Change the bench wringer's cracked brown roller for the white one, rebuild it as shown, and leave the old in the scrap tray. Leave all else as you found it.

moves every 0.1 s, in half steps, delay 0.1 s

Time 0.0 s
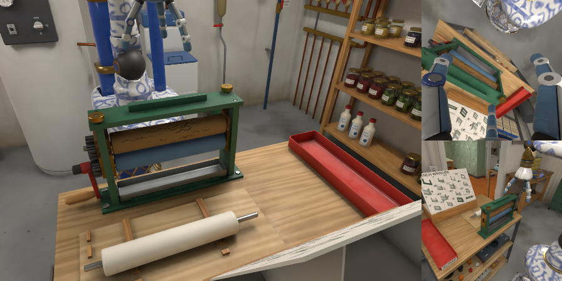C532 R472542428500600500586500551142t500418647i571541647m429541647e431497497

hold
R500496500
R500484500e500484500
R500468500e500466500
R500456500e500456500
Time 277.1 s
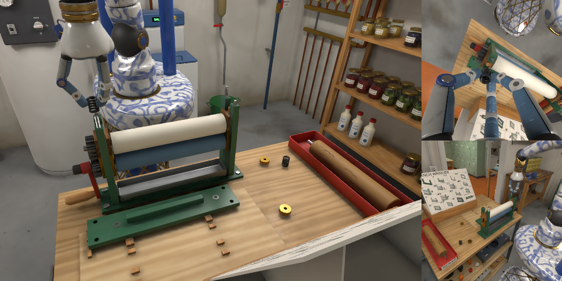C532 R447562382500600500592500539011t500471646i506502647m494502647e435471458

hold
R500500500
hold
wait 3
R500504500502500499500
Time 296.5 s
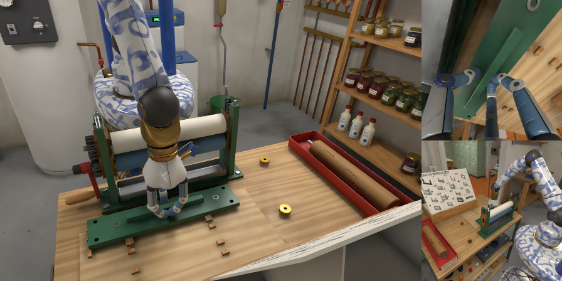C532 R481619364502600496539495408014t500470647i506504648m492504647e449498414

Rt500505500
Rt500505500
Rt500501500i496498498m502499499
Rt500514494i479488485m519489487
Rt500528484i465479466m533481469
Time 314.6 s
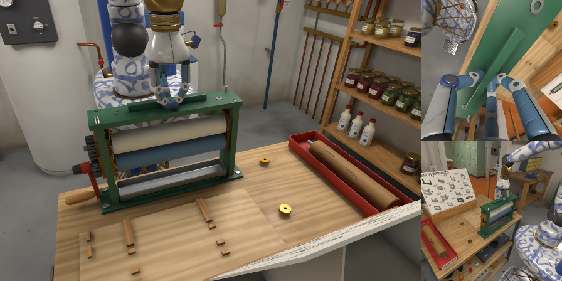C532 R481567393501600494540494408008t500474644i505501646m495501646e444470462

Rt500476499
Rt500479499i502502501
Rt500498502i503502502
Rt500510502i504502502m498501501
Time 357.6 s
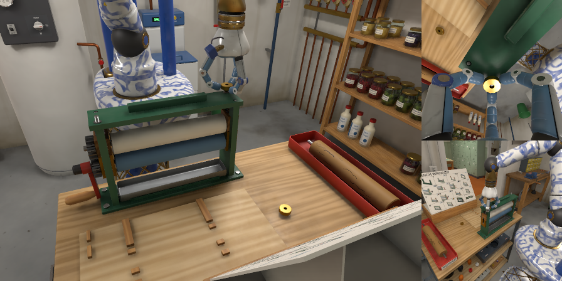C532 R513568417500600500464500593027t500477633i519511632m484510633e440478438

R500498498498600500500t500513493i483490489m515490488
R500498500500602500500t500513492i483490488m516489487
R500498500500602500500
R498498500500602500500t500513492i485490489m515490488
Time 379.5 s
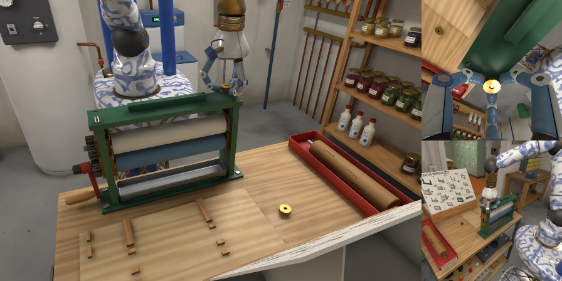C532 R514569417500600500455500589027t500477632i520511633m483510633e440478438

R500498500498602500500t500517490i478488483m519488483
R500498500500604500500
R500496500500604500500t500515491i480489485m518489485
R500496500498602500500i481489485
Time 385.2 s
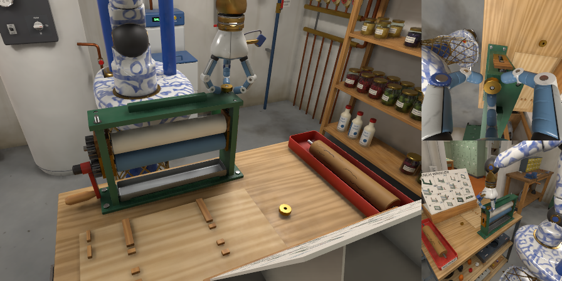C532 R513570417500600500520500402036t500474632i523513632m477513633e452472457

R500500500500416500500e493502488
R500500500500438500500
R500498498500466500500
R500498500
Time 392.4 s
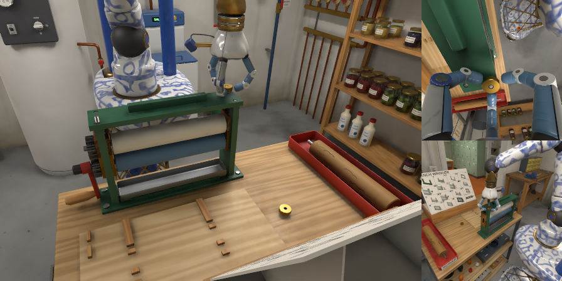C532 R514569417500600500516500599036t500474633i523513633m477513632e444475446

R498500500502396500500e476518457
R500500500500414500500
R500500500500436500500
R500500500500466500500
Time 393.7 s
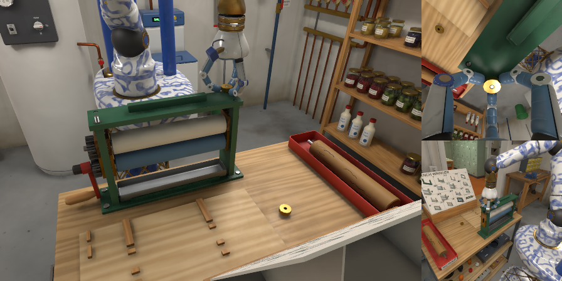C532 R514569417500600500448500585028t500478633i520511633m481511632e440478439

R500500502500588500500t500502498i495498497m503498498
R500498500498598500500t500508495i486493493m510494493
R500498500498602500500t500515491i480489486m516490486
R498498500500604500500t500515491i481489487m516488486
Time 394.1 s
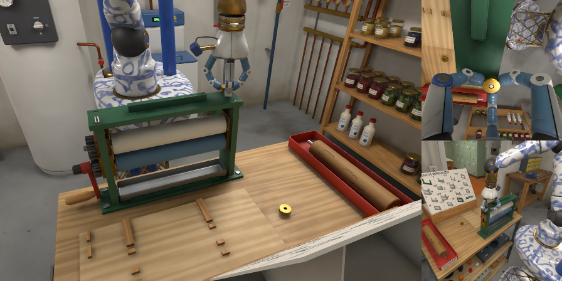C532 R514570417500600500508500600025t500478632i518510632m485511632e444475446

R500498500500606500500i482492488
R500496500498606500500t500515491i479494487m514483486
R502496500498604500500t500515491i479498488m512480486
R502496499500604500500i479502489m510477486
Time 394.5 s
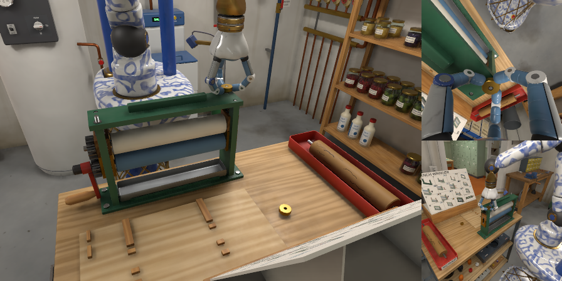C532 R513570418500600500582500557022t500480631i517499630m491518630e448473453

R503496495498606500500i481506491m508474486
R504496493498606500500t500515490i483506492m506473486
R501496488500606498500t500513491i486500490m508481488
R498494485500606498500t500517491i484497489m510480488
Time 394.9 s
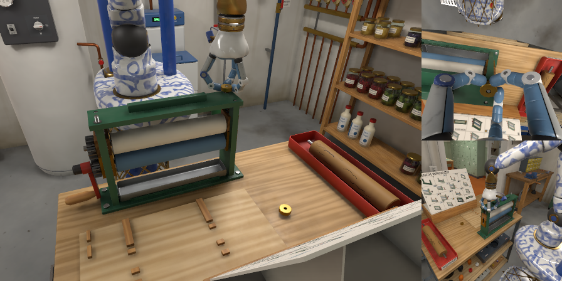C532 R514570419499600499600501492015t500481631i511500628m496517628e450472455

R496494484500606500500
R495494486498606500500t500517492i484498490m505480491
R491492485499606498500t500516492i484499490m504480491
R489492487499606498500t500517491i483499489m502481493
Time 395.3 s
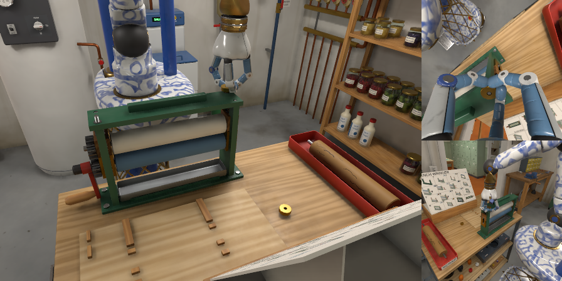C532 R515570419499600500557500418010t500486630i508496627m508514624e452472457

R486494488500606498500
R488500489500606498500t500517489i480499485m499483498
R491502487500606498500t500517489i479499484
R491504487500604498500t500517488i478500483
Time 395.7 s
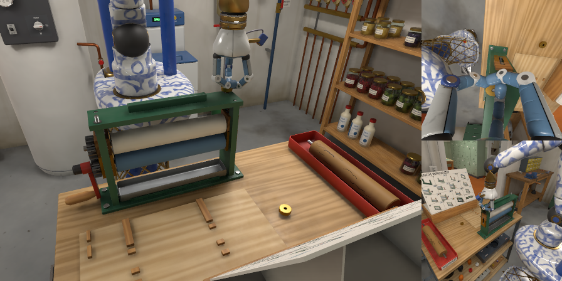C532 R515569419499600499491499400009t500489632i509493630m511509620e452472458

R493504488502604499500t500518488i477501482m499486498
R493504486502606499500
R493504486500606498500t500518488m500487499
R491504485500604498500
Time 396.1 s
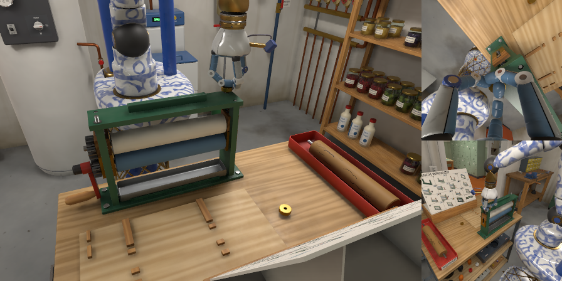C532 R515569419499600500417499444006t500492631i508490631m512501617e454472460

R487502485500588498500m498496505
R483502484500566500500m497499507
R482500483500536500500
R479500485i479504484
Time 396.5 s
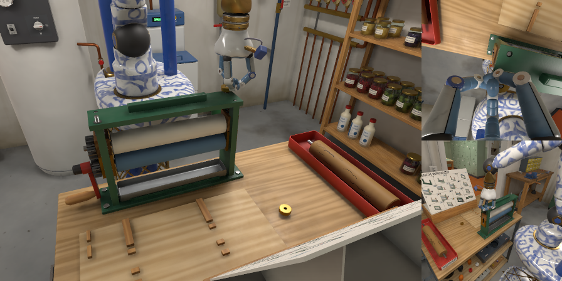C532 R516570419499600499400499498006t500495630i507488629m513494614e454472460

R477500484502504499500
hold
hold
R477502486500512500500
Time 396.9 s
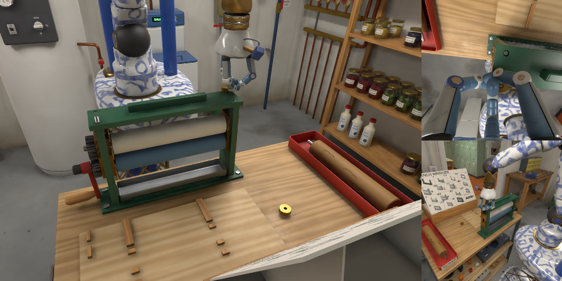C532 R516569419500600500400500500007t500495631i508488630m514494614e454472460

R477502486500522500500
R477502486502524499500
R477502486502524499500
R476502488500526500500
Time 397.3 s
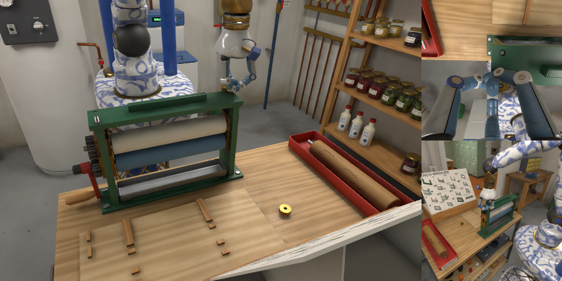C532 R516569419500600500401500512007t500495631i509488630m514494615e454472460

R476502490500526500500
R476500490502526500500
R476500490502524500500
R473502491500516498500
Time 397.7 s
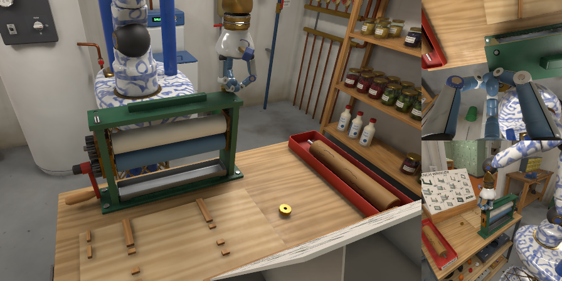C532 R517569418499600500405500532007t500495631i509487629m513493614e455472460

hold
hold
R477502494502502500500
R479500495
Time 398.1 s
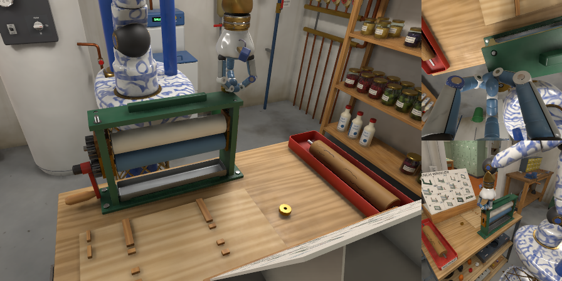C532 R517570418500600499407500536007t500495630i508487629m513493614e455472460

R484500496
R490502498
R496500499t500515489i475503483m499499506
R500498500t500514490e498502491
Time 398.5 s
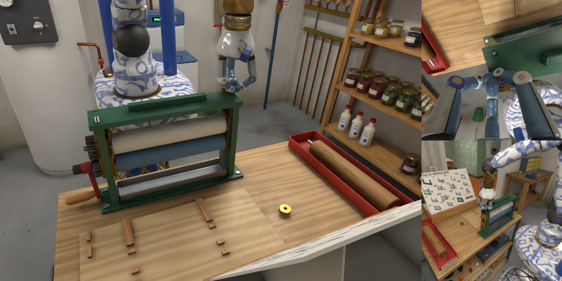C532 R517570418500600500407500537005t500497630i508488630m514494615e456472459

R502490500t500514490m500498506
R502482500t500514489i473500480m500497504
R501472502t500514487i472499479m501496503
R500464502t500515486i471498478
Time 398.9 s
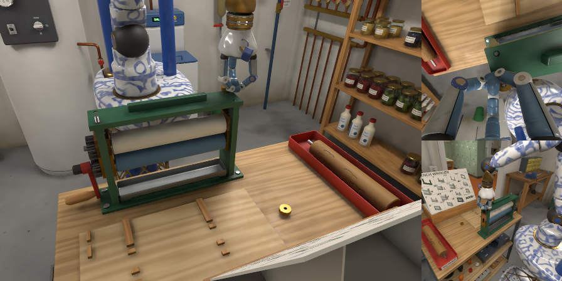C532 R518569418499600500407499537003t500500633i509491632m515494616e455472458

R500464502t500515483
R500464502i471497476
R498488500t500493500i495509499m479511516
hold
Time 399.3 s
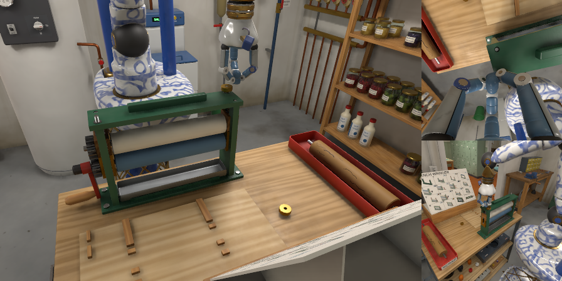C532 R518563419500600500407500537006t500503632i509493634m517491616e454472460

Rm481511516
hold
hold
hold
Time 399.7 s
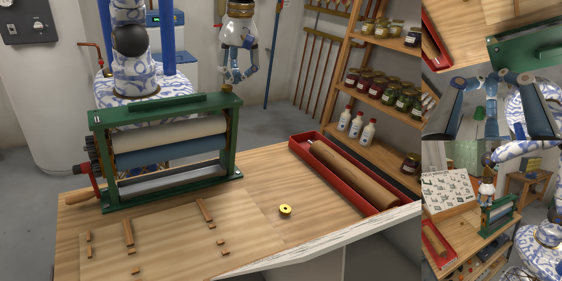C532 R518563418500600500407500537001t500498633i511496635m509495620e454472460

hold
hold
Ri493507498
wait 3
Ri494506498
Rt500497500
Rt500496500i496505498m487508513
Rt500489501i502508498m480512513
Rt500480499i513511498m473515512
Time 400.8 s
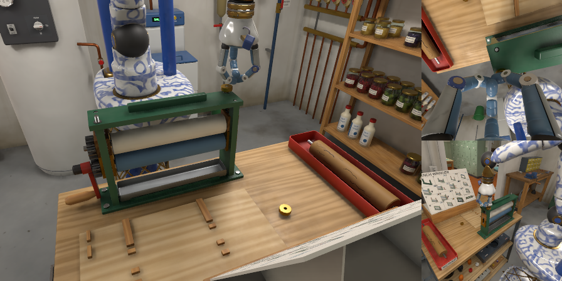C532 R518563418500600500407500537001t500493635i511502636m507497622e454472460

Rt500477497i517513497m472516509
Rm479512503
Rt500492499
hold
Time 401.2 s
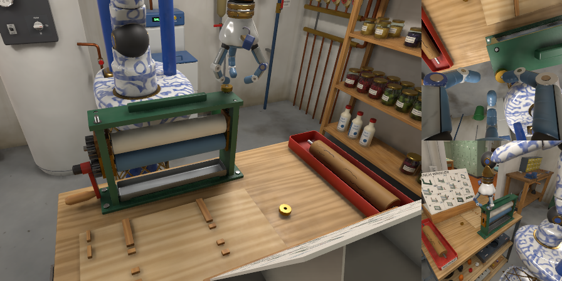C532 R518563418500600500407500537044t500469633i527516632m476514633e454472460

Ri501500500
hold
Ri499500500
Rt500501500i499500500
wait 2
R498498500500488500500
R498500500500470500500
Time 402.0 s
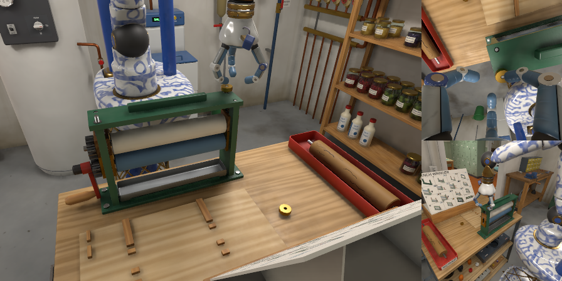C532 R518563418500600500407500537046t500469633i527516632m473516633e454472460

R496500499500444500500
R492500498500424500500
R490500498500412500500
R490500498500406500500
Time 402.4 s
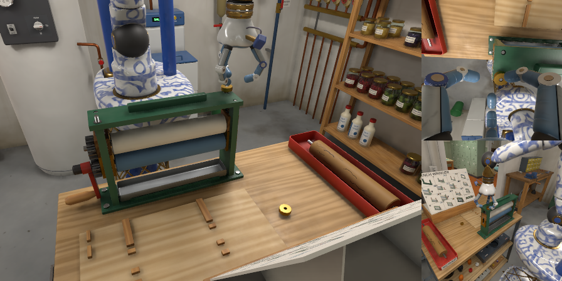C532 R517563418500600500400500499046t500469633i527516632m473516633e454472460

R492500498500404500500
R492500498502402500500
R490500498502402500500
R490500498500404500500
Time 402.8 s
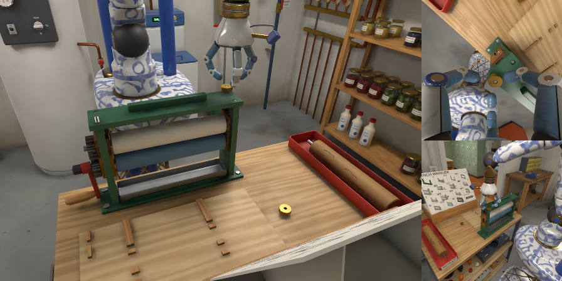C532 R515563418500600500433500426046t500469633i527516632m473516633e452471460

R492500500500408500500
R492500498500416500500
R494500499500436500500
R496500499500460500500
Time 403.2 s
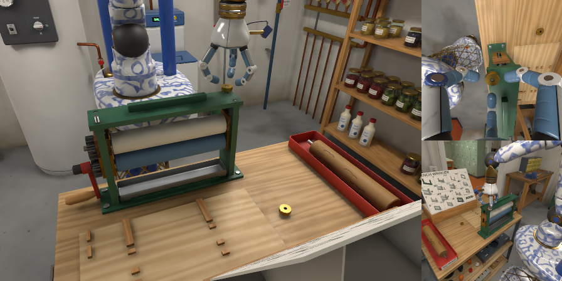C532 R514564417500600500486500401046t500469633i527516632m473516633e451471461

R498500500500480500500
hold
hold
hold
